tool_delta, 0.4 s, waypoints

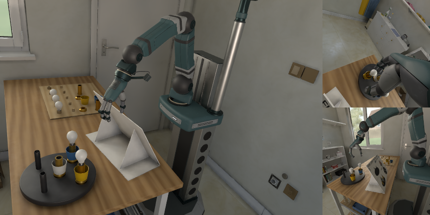R -115 463 825, 7 99 10, -59 12 -80, 58, tips 15 10 124, 21 84 126, 4 83 125. Base. Camera 796, 6 44 89, 99 -14 0

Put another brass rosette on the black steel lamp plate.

R349482564497503534499t500500500i500501500m500500500 B500500500
